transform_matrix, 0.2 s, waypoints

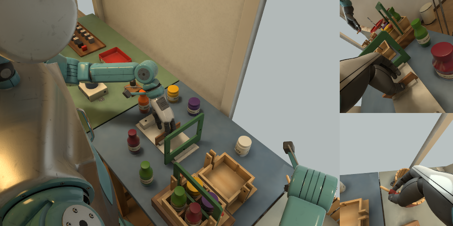R 552 -263 203, 0 42 -91, 88 -43 -19, 3, tips 16 33 124, 16 59 125, 7 45 63. L 391 151 71, 0 0 -100, -22 98 0, 23, tips 15 -28 124, 21 -66 126, 4 -66 126. Base. Camera 125 -383 831, 32 58 -75, 89 -47 1
right matrix: 0.469 0.883 0.004 0.552 0.800 -0.426 0.422 -0.263 0.375 -0.194 -0.907 0.203; gripper: 0.003; thumb: 0.016 0.033 0.124; index: 0.016 0.059 0.125; middle: 0.007 0.045 0.063
left matrix: -0.976 -0.217 -0.003 0.391 -0.217 0.976 0.002 0.151 0.003 0.003 -1.000 0.071; gripper: 0.023; thumb: 0.015 -0.028 0.124; index: 0.021 -0.066 0.126; middle: 0.004 -0.066 0.126
base: 0.000 0.000 0.000

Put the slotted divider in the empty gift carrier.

right gripper: 0.000; thumb: 0.016 0.043 0.121; index: 0.018 0.049 0.122
left matrix: -0.975 -0.221 -0.002 0.391 -0.221 0.975 0.002 0.151 0.002 0.002 -1.000 0.054; gripper: 0.021; thumb: 0.015 -0.031 0.125; index: 0.021 -0.063 0.126; middle: 0.004 -0.063 0.126
